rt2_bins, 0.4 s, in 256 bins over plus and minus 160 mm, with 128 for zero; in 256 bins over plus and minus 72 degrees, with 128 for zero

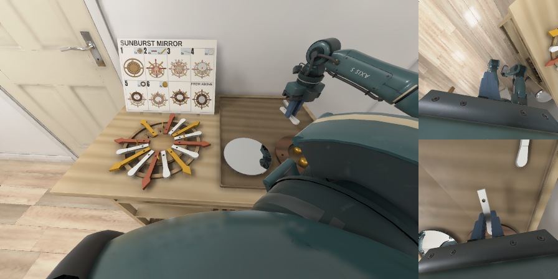R 259 -570 872, 1 0 -100, -42 -91 -1, 13. L 328 247 975, -1 -1 -100, -3 -100 1, 0. Base. Head -37 46. Camera 93 -49 1189, 56 -42 -72, -61 -80 0

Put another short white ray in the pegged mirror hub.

0 168 192 131 127 128 189 255 128 128 128 128 128 128 254 128 128 128 128 128
